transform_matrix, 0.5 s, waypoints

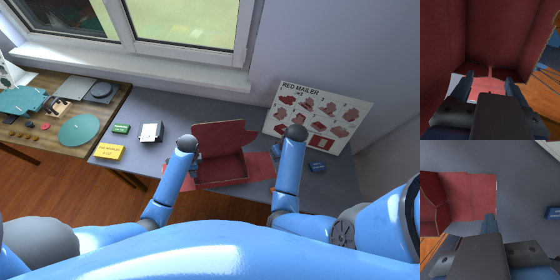R 432 -332 105, 2 0 -100, 27 -96 1, 0. L 411 65 86, 0 0 -100, -100 -8 0, 71. Base. Head -2 59. Camera 93 -3 867, 51 -2 -86, -4 -100 0
right matrix: 0.964 0.266 0.017 0.432 0.266 -0.964 -0.004 -0.332 0.016 0.008 -1.000 0.105; gripper: 0.000
left matrix: 0.082 -0.997 0.004 0.411 -0.997 -0.082 -0.001 0.065 0.002 -0.004 -1.000 0.086; gripper: 0.071
base: 0.000 0.000 0.000
head: -0.040 1.035

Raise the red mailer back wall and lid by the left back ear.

right matrix: 0.997 0.077 0.003 0.445 0.077 -0.997 -0.004 -0.367 0.003 0.004 -1.000 0.055
left matrix: 0.084 -0.996 -0.001 0.413 -0.996 -0.084 -0.002 0.066 0.002 0.001 -1.000 0.076; gripper: 0.072
